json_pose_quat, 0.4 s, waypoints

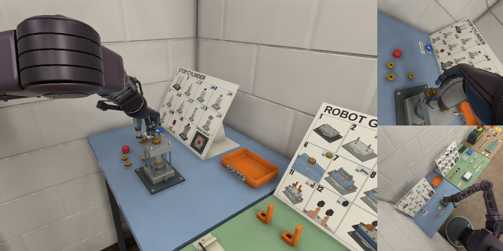R 485 -98 996, 5 -7 -100, 75 66 0, 32, tips 25 15 105, 20 59 105, 5 60 105, -8 34 55, -18 33 50. Base. Camera 279 -691 1328, 47 77 -44, 85 -52 -1
{"arm": {"position": [0.485, -0.098, 0.996], "rotation": [0.039, 0.411, 0.911, -0.020], "gripper": 0.032, "thumb": [0.025, 0.015, 0.105], "index": [0.020, 0.059, 0.105], "middle": [0.005, 0.060, 0.105], "ring": [-0.008, 0.034, 0.055], "little": [-0.018, 0.033, 0.050]}, "base": [0.000, 0.000, 0.000]}

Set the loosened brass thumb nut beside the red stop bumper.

{"arm": {"position": [0.472, -0.098, 0.994], "rotation": [0.039, 0.408, 0.912, -0.019], "gripper": 0.028, "thumb": [0.011, 0.019, 0.104], "index": [0.020, 0.060, 0.105], "ring": [-0.008, 0.034, 0.056]}, "base": [0.001, 0.000, -0.001]}
